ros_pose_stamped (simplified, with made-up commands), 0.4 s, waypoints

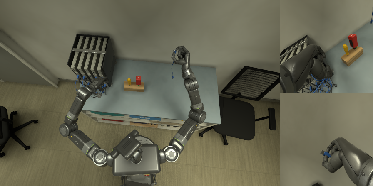R 625 -258 619, 64 77 5, 70 -61 36, 3, tips 18 33 106, 18 58 108, 6 45 63, -10 43 56, -22 42 51. L 580 208 282, 18 -31 -93, -89 37 -29, 18, tips 17 -24 106, 17 -70 108, 7 -44 74, -10 -40 66, -21 -39 59. Base. Camera 90 -21 1354, 35 -3 -93, -6 -100 1
right_pose: {position: {x: 0.6246, y: -0.2577, z: 0.6189}, orientation: {x: -0.560, y: -0.399, z: -0.703, w: 0.183}}
right_gripper: {position: 0.0031}
right_thumb: {thumb_x: 0.0177, thumb_y: 0.0334, thumb_z: 0.1063}
right_index: {index_x: 0.0182, index_y: 0.0582, index_z: 0.1083}
right_middle: {middle_x: 0.0065, middle_y: 0.0447, middle_z: 0.0627}
right_ring: {ring_x: -0.0103, ring_y: 0.0432, ring_z: 0.0556}
right_little: {little_x: -0.0222, little_y: 0.0423, little_z: 0.0509}
left_pose: {position: {x: 0.5802, y: 0.2081, z: 0.2819}, orientation: {x: 0.534, y: -0.826, z: 0.180, w: 0.009}}
left_gripper: {position: 0.0181}
left_thumb: {thumb_x: 0.0172, thumb_y: -0.0236, thumb_z: 0.1065}
left_index: {index_x: 0.0173, index_y: -0.0698, index_z: 0.1081}
left_middle: {middle_x: 0.0065, middle_y: -0.0436, middle_z: 0.0742}
left_ring: {ring_x: -0.0098, ring_y: -0.0400, ring_z: 0.0658}
left_little: {little_x: -0.0214, little_y: -0.0394, little_z: 0.0591}
base: {forward: 0.0000, left: 0.0000, turn_left: 0.000}

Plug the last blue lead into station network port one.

right_pose: {position: {x: 0.5721, y: -0.1591, z: 0.6194}, orientation: {x: -0.575, y: -0.392, z: -0.694, w: 0.183}}
right_gripper: {position: 0.0001}
right_thumb: {thumb_x: 0.0179, thumb_y: 0.0380, thumb_z: 0.1042}
right_index: {index_x: 0.0202, index_y: 0.0512, index_z: 0.1043}
right_middle: {middle_x: 0.0065, middle_y: 0.0448, middle_z: 0.0626}
right_ring: {ring_x: -0.0102, ring_y: 0.0432, ring_z: 0.0560}
right_little: {little_x: -0.0218, little_y: 0.0423, little_z: 0.0510}
left_pose: {position: {x: 0.5800, y: 0.2083, z: 0.2820}, orientation: {x: 0.534, y: -0.826, z: 0.181, w: 0.009}}
left_gripper: {position: 0.0185}
left_thumb: {thumb_x: 0.0171, thumb_y: -0.0232, thumb_z: 0.1065}
left_index: {index_x: 0.0173, index_y: -0.0699, index_z: 0.1081}
left_middle: {middle_x: 0.0065, middle_y: -0.0437, middle_z: 0.0743}
left_ring: {ring_x: -0.0098, ring_y: -0.0400, ring_z: 0.0654}
left_little: {little_x: -0.0209, little_y: -0.0395, little_z: 0.0587}
base: {forward: 0.0000, left: -0.0003, turn_left: 0.000}
